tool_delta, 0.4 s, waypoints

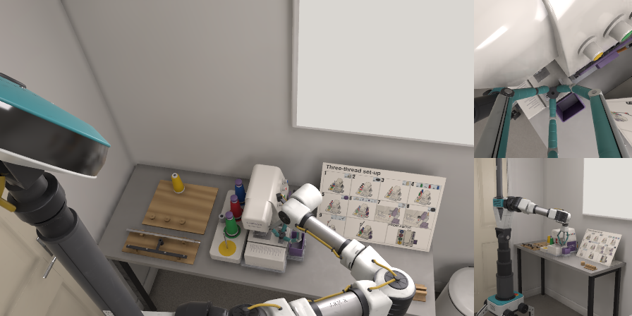R 39 1402 788, -25 96 13, 96 23 19, 20, tips 0 -16 198, 14 7 199, -14 7 198. Base. Camera 2281, -7 77 64, 100 9 0

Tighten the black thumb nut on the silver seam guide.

R502499501501500579483t500512497i482493493m515492495 B500501500
